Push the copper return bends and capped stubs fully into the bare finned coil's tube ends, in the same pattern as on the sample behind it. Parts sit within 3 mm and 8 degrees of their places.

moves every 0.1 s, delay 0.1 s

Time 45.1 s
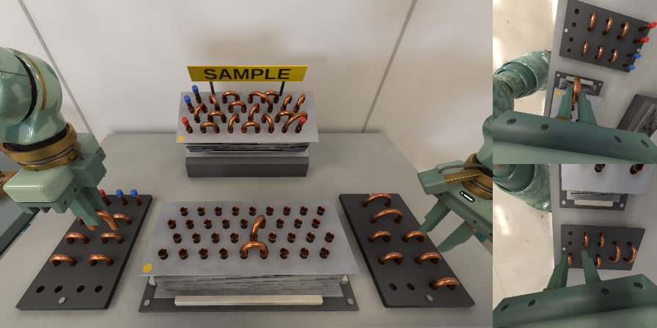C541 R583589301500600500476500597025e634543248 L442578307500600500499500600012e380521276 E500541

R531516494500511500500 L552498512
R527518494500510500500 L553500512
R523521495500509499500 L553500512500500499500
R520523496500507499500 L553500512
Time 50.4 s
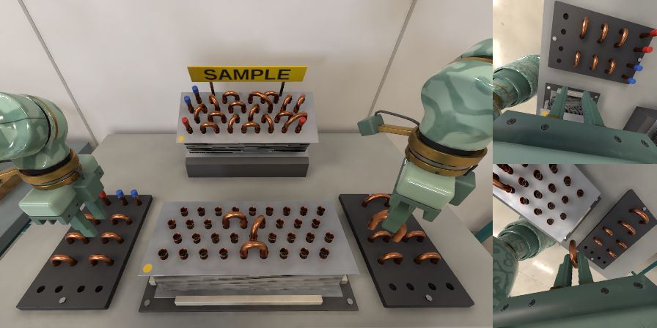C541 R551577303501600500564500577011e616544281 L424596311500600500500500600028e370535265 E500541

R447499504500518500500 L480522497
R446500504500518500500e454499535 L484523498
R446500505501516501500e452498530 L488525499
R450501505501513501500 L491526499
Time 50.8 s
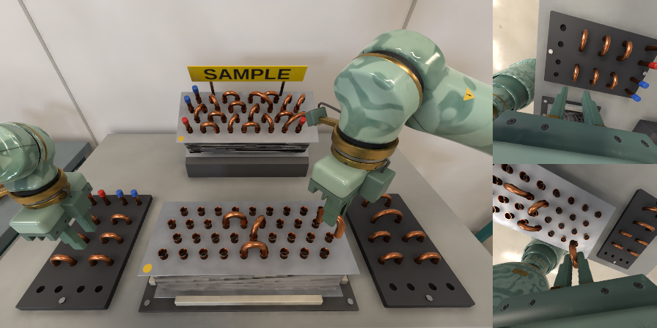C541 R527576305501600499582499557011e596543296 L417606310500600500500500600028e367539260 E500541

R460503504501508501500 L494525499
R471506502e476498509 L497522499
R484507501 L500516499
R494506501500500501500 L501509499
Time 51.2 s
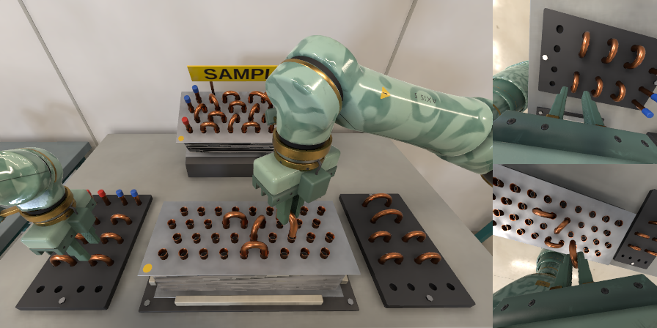C541 R514579306501600500586499551011e584543301 L415616310500600500500500600028e367543260 E500541

R499505501 L501505499
R500503500 L500502500
hold
hold
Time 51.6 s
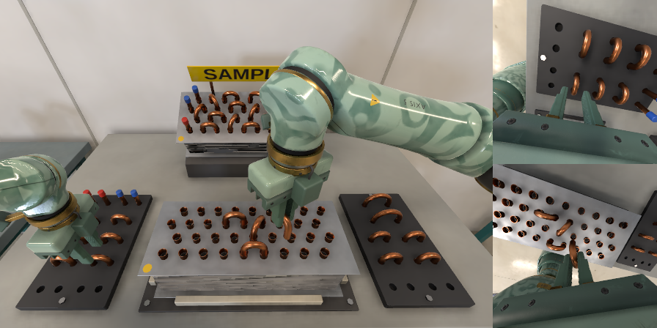C541 R513581306500600500586500551011e583545301 L415617310500600500500500600028e367543260 E500541

hold
R501506499 L501504500
R501512498 L500509500500499500500
R501518499 L500512500
R501521499 L501514500
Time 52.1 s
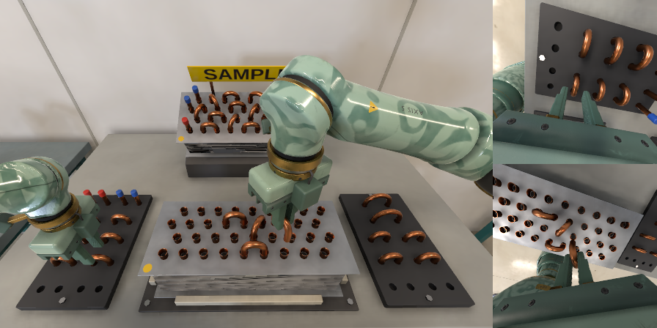C541 R514584306500600500586500551011e584548301 L415620310500600500499500600028e367545261 E500541

R501519499 L500512500
R500515499 L500509500
R500512499 L500505500
R500510500 L500503499500500500472
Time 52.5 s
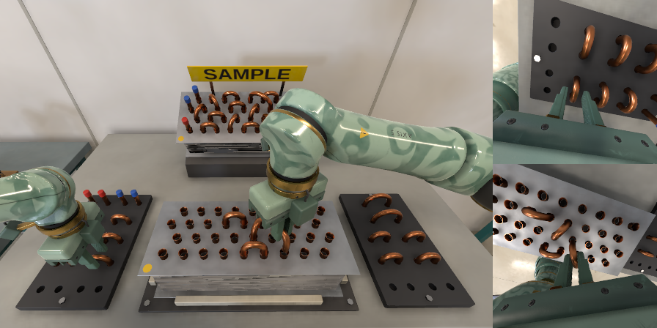C541 R514592306500600500586500551011e585553300 L415625311500600500499500600028e368546262 E500541

R500508500
R501507499
R501506499
R500505499
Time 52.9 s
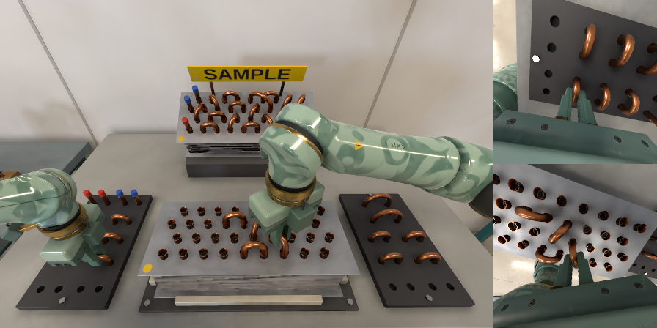C541 R514596306500600500586500551011e585555300 L415625311500600500499500600011e368546262 E500541

R500503499
hold
hold
R501502499500500500510 L500492500e499494499
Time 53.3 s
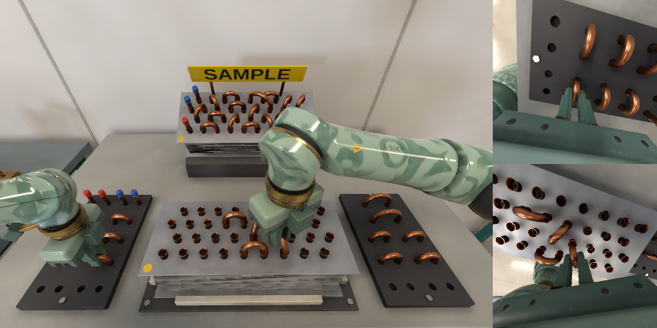C541 R514596306500600500586500551011e585555300 L415625311500600500499500600012e368546262 E500541

R501500499500500500507 L500482500
R500493499 L501471499
R501484499 L502464499
R505477500500499500500 L504462499500499500500
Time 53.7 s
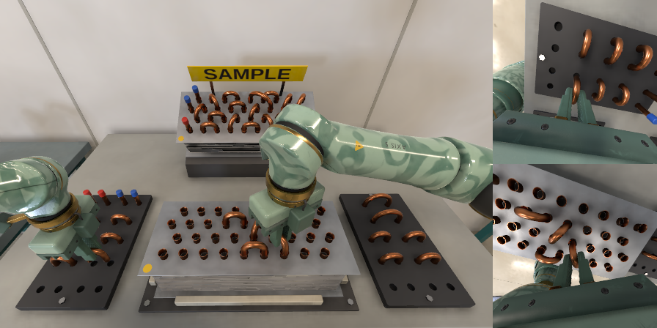C541 R514593306500600500586500551018e585553300 L416614310500600500499500600012e367542260 E500541

R511475500500497499500 L507463499500497500500
R522480502500491500500 L510465499500493500500
R533487503500486500503 L512467499499490500500
R541494503499484500500e537493482 L516470499499489500500
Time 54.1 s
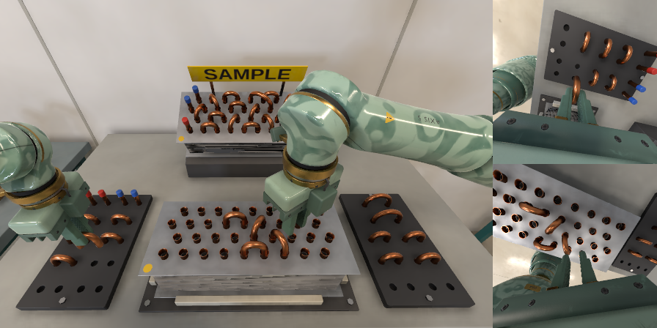C541 R523585307500600500579500561019e593546297 L419599310500600500489500599012e367537260 E500541

R544498502499482500504e538496478 L519473499500488500500
R544501503500481500500 L521475498500487500500
R544502503500481500500 L524477498500487500500
R544503503500482499500 L527480498500487500500e515479517
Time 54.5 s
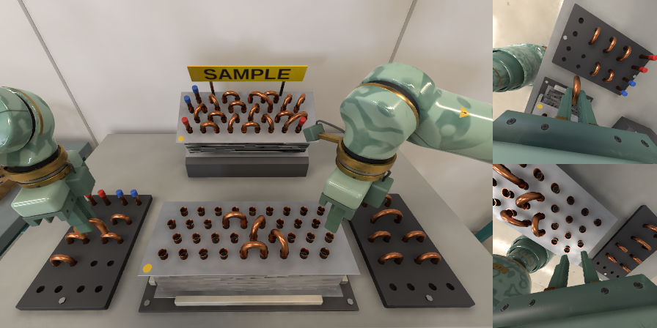C541 R542585308500600500559500581023e610544286 L428588310500600501471499596012e371530266 E500541

R543505503500482499503 L531482498499486500500
R542508502500482500500 L533484498499485500500
R541511502500482500500 L535487498500485499500
R538513503500483500500 L538490498500485499500
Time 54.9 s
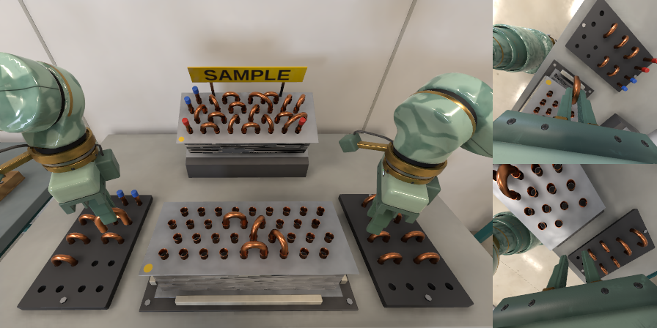C541 R560589310500600500535500594026e622543273 L443582309500600500450500587012e379521275 E500541

R534514502500484500500 L540491497500484499500
R530517502500485499500 L543494497500483500500
R526519501500486499500 L545496497501482500500
R522521501500487500500 L547498497500482499500
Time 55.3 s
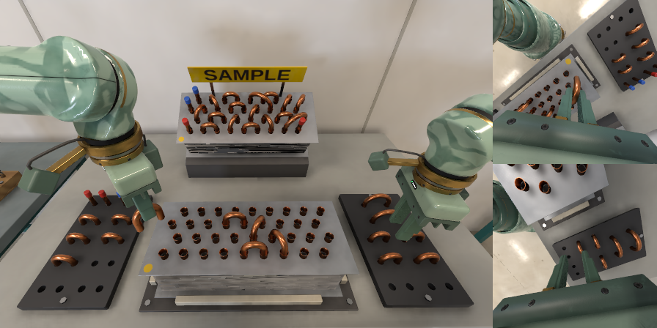C541 R574597311500600500513500599026e628544263 L461579309499600500430499571012e394513285 E500541

R518523501500488500500 L547499497500482499500
R514525500500492500500 L548500498500483499500
R510526500500495500500 L547501498501486499500
R506526500 L539503498501492499500
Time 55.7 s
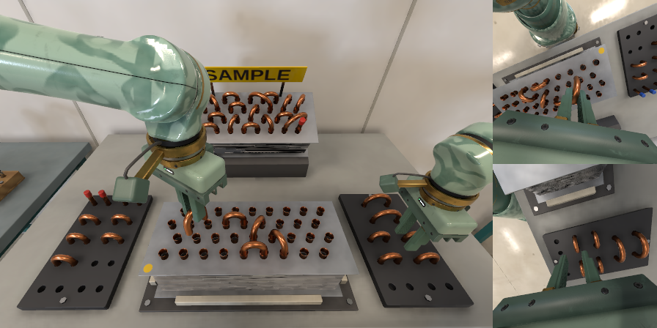C541 R580608312500600499499501600026e630547259 L482579308499600500414499551012e414506293 E500541

R503523499 L528505498500497499500
R501516499 L516506499
R500510500 L507506500
R499505500 L502505500
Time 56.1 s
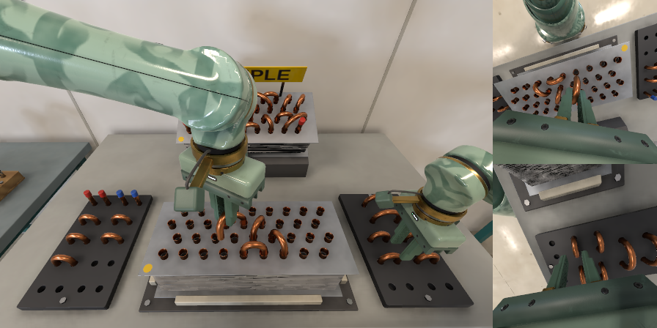C541 R581615312500600499499501600026e630550259 L490582307500600500413500549012e422507295 E500541

R499502500
R500501499 L499501499
hold
hold
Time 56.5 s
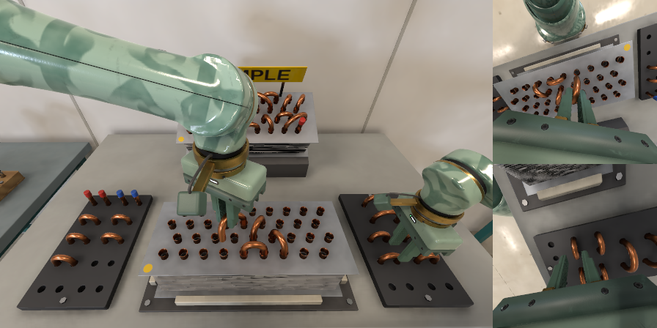C541 R581616312500600499499501600026e630550259 L490583307500600500413500549012e422507296 E500541

L500499500
R500500500 L500500500
R500503500 L500505500
R501508500501499500500 L499511500501500501500
R501512500 L499517500
R501514500 L499520500
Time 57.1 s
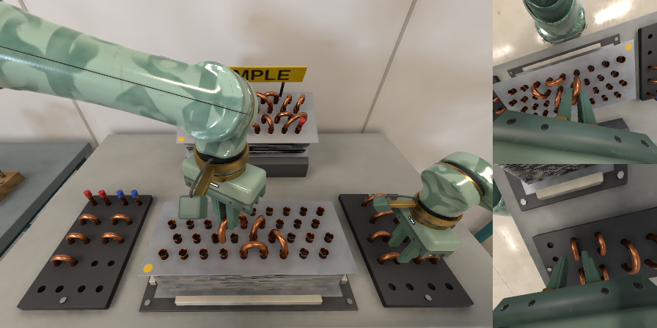C541 R581619312500600500498500600026e630551259 L490586307499600500413499549012e423510297 E500541

R500513500 L499519500
R500509500 L500515500
R500505499 L500511499
R500502499500500500473 L500509499
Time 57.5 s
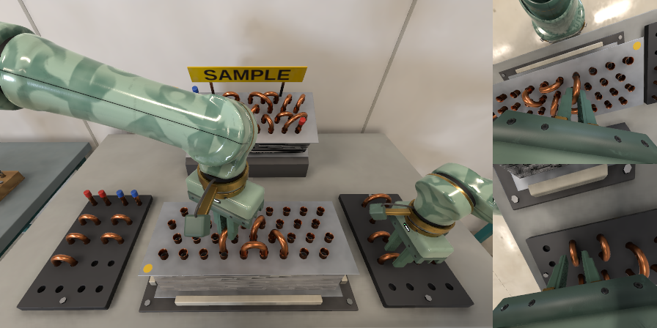C541 R581624312500600500498500600026e629553259 L490594308499600500413499549012e423514299 E500541

L500508499
L500508500
L500507500
L500505500
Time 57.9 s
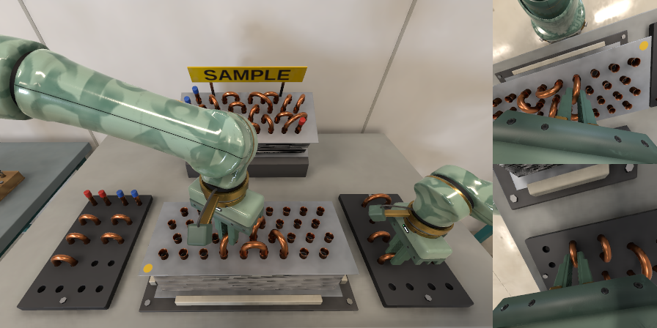C541 R581624312500600500498500600011e629553260 L490598307499600500413499549012e424516300 E500541

hold
hold
hold
R500492500 L499502500500500500510
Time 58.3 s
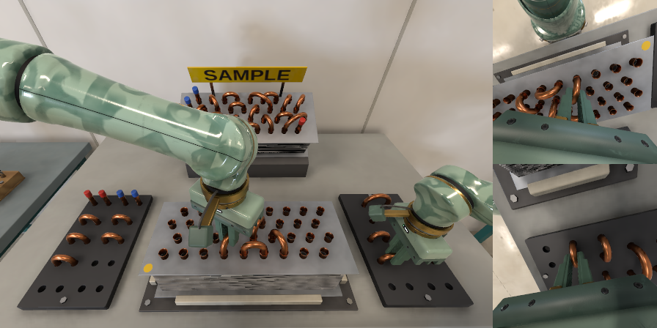C541 R581624312500600500498500600011e629553260 L490598308499600501413499549012e424516300 E500541

R500482500 L499499500500500500507
R499471500 L500492500
R497463500 L500483499
R495461501 L496476499
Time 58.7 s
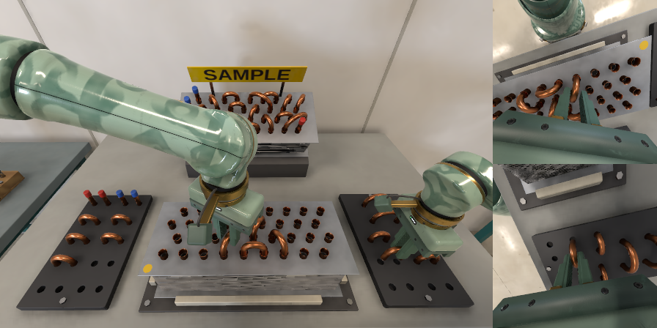C541 R581613312500600501498499600011e630549259 L490595308499600500413499549019e423514299 E500541

R493462501 L491473500500501500500
R490464502 L479478500500504500500
R487467503 L467485500500508500503
R483470504 L456493501500512500500
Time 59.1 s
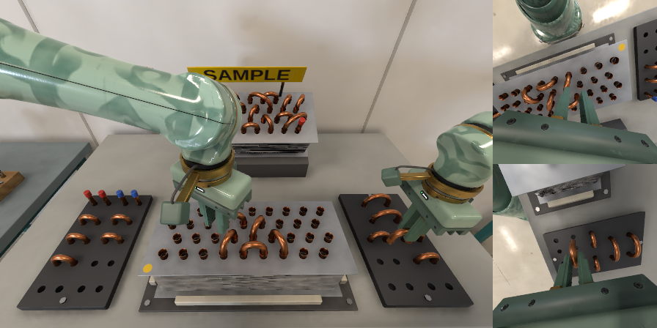C541 R577597313500600500498500600011e629545262 L481585308499600501416499554021e413510294 E500541

R481472504 L448497502500516501500
R479475505 L445500501499517501500
R476477506 L444500501499517501500
R473480506 L444500501500518501500
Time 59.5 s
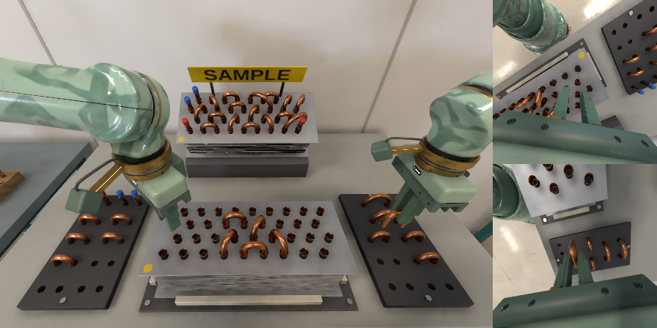C541 R568586315500600500498500600011e624541270 L459585308500600501432499573022e392516285 E500541

R470482506500501500500 L444501501500518501504
R467485507 L445503501499517501500
R465487508 L445505501499517501500
R462490509 L448507501500517501500
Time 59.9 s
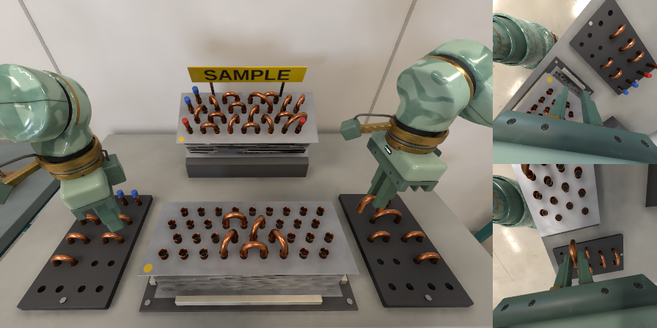C541 R554580318501600500499500600011e615537281 L435586309500600500453500588026e374525270 E500541

R459492509 L450508501500516501500
R456495509 L454510501500514501500
R454498510 L458511501500513501500
R451500511 L462514501500513501500
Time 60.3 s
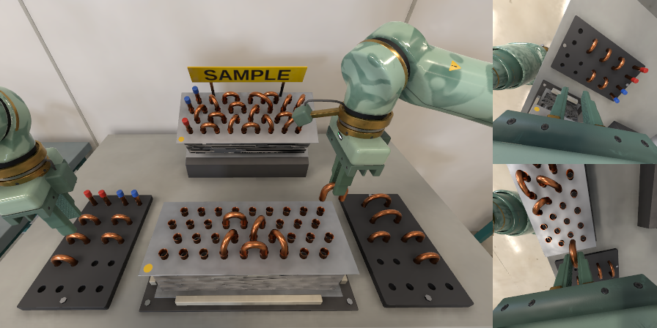C541 R535577322501600499499501600011e600535293 L415590310500600500473500596026e366533256 E500541

R451501511 L466515501500512501500
R460503509 L470517501500510500500
R471505506 L473519501500510500500
R483507504 L478521500500509501500
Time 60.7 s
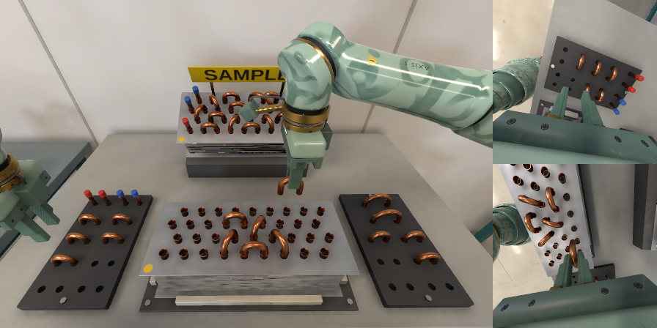C541 R517579326501600499499501600011e584535301 L402598310501600500490500600026e363539249 E500541

R493507502 L482523500500507501500
R498505500 L486525500500505500500
R500503500 L489527500501504500500
L493527500
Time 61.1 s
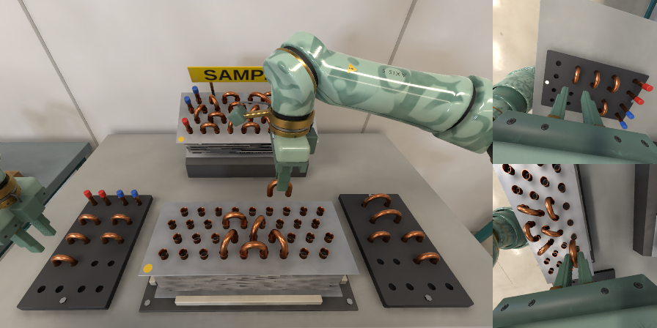C541 R515581327500600500499500600011e582537302 L395609310500600500499500600026e362542247 E500541

L497524500
L499516500
L500509500
L500505499
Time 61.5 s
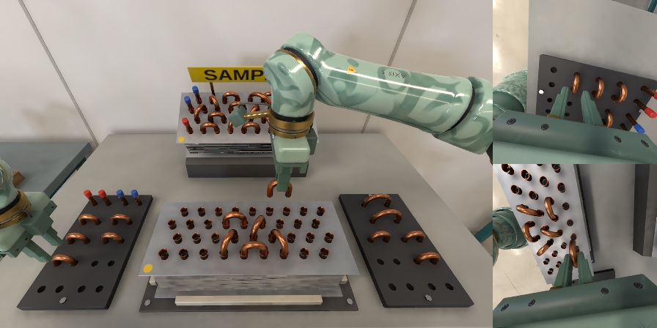C541 R515581327500600500499500600011e583537301 L394617310500600500500500600026e362543248 E500541

L500503499
hold
hold
hold
R502505499 L501504500500499500500
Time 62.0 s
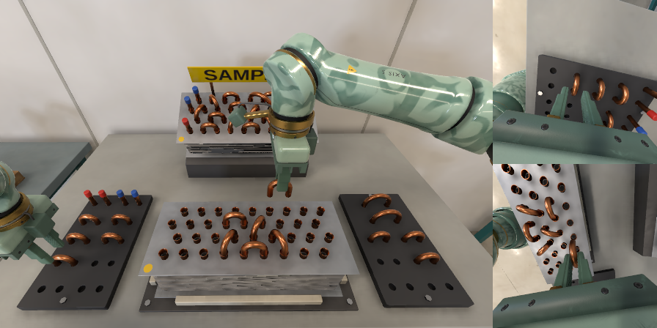C541 R515581327500600500499500600011e583537302 L394618310500600500500500600026e362543248 E500541

R503512499 L501508501
R502518499 L501512501
R501520499 L501514500
R501518500 L500513500
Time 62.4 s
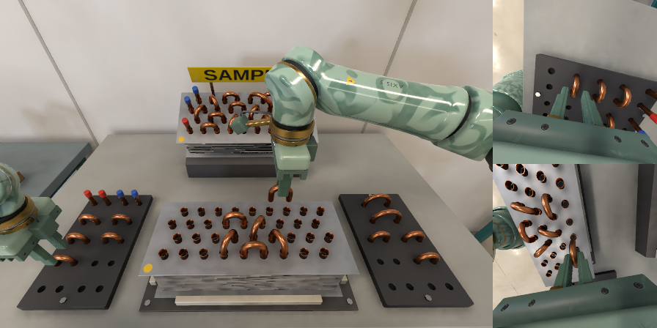C541 R516587327500600500499500600011e584541301 L394622311500600500499500600026e363544250 E500541

R501514500 L500509499
R500511499 L500505499
R500510499e500510501 L500502499499500500474
R500508499 Le500497502
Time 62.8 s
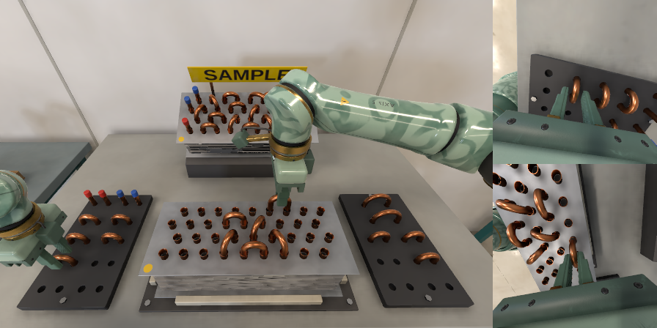C541 R516593327500600500499500600011e584545301 L394625310500600500499500600026e363545250 E500541

R501508499 L500500500
R501506499
R500505499
R500503499
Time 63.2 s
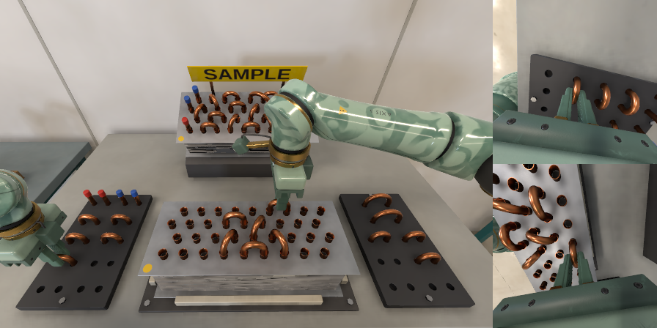C541 R516596327500600500499500600011e584546301 L394625310500600499499501600012e363544251 E500541

hold
hold
R501501499499500500510 L500492500
R501499499499500500507 L500483500
R500492499 L501473500
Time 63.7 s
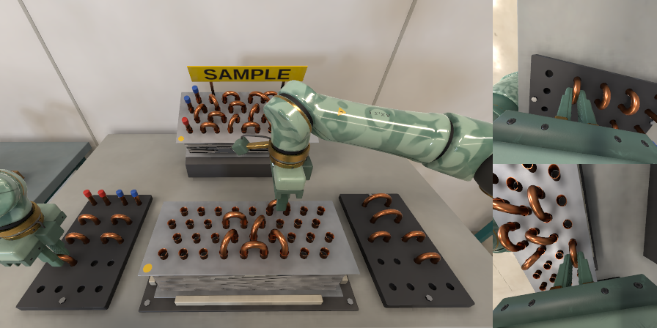C541 R516596327500600499499501600021e584546301 L394623310500600499499501600012e363543250 E500541

R501483499 L502467499
R505477499 L504465499
R512476498 L506466500500500500500
R524481496 L509468501
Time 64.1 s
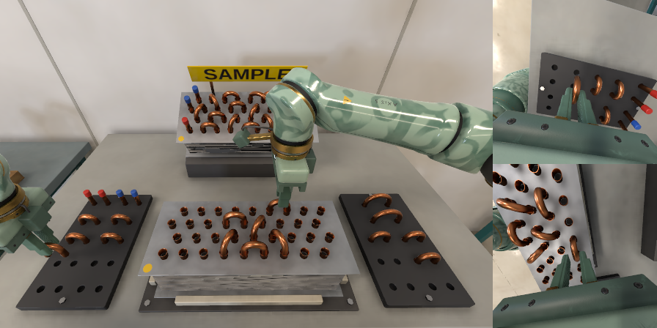C541 R518589327500600500499500600018e586541300 L395609310500600500499500600012e362541248 E500541

R537487493500500500503 L511470502
R547493491 L514472502
R552498490e543501475 L518474502
R554500490e541503472 L520475503e504487513
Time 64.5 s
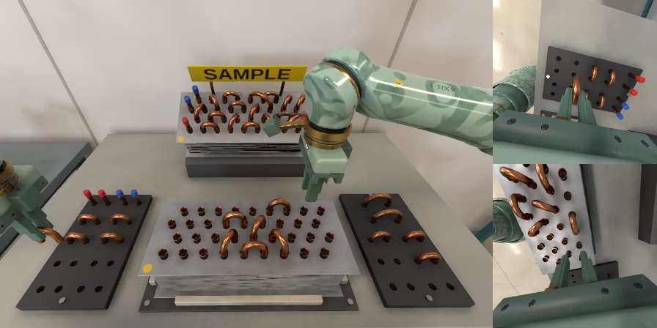C541 R535584324500600500499500600021e603539292 L400597311500600500499500600012e363538250 E500541

R555501490499500499503 L522477504
R554502490 L525480504
R554503489 L528482504
R552505490 L530483505
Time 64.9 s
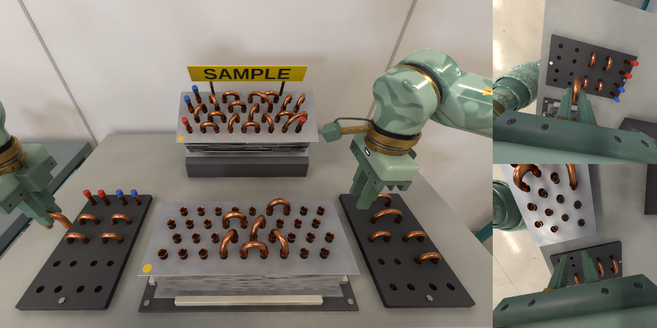C541 R558585319500600500499500600024e619539277 L411587313500600500498500600012e367532258 E500541

R550507491 L532485506
R546510491500499500500 L535488506
R543511492500499500503 L538489506
R539513493 L541490507
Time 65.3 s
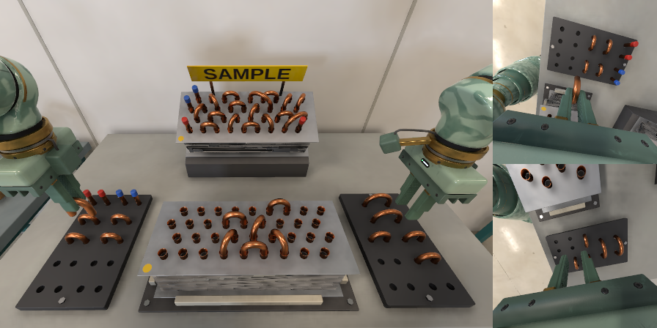C541 R579588316499600500498500600024e629541261 L425581316500600499498501600012e374525269 E500541

R534514493 L542492508
R530516494 L545495507
R526518495 L546497507
R523521495 L549498509
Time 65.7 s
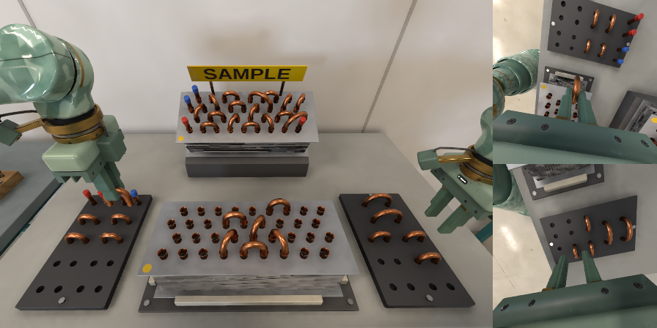C541 R593595313500600500498500600027e633543252 L444578319500600499498501600012e386520281 E500541

R520523496 L552499509e541487528
R515525497 L553499509e543489526
R511525497 L553499509
R506524498 L550500509
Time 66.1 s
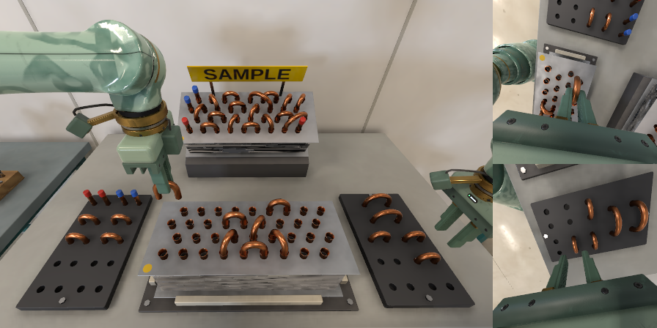C541 R601606312500600499498501600027e634545248 L466578324499600499498501600012e405516293 E500541

R503523499 L547501509
R501517499 L537504507
R501510499 L525505504
R500504499 L513506502
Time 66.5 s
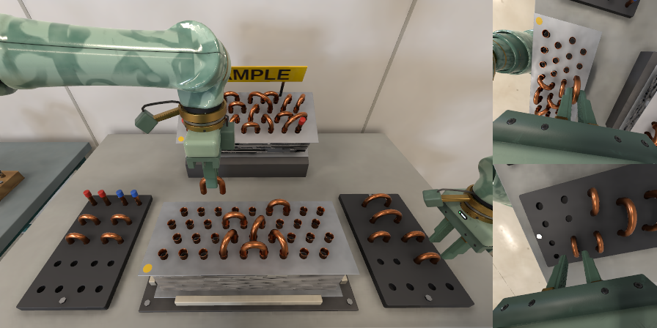C541 R602615312500600499498501600027e634547248 L485580327499600499498501600012e420516299 E500541

R499502500 L506506501
R499501500 L502504501
L500502500
hold
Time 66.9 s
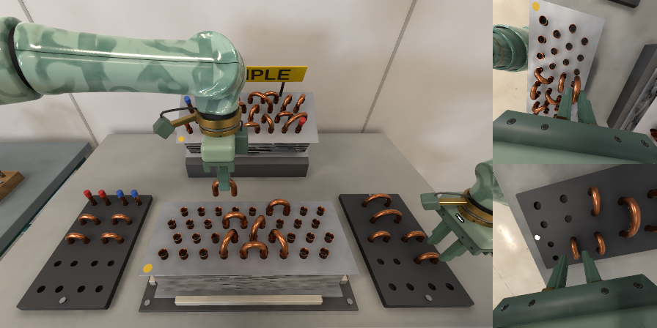C541 R602616312500600500498500600027e634547248 L488582328500600500498500600012e421518300 E500541

hold
hold
R500504500 L500506500
R501508500500501499500 L500512500500501500500
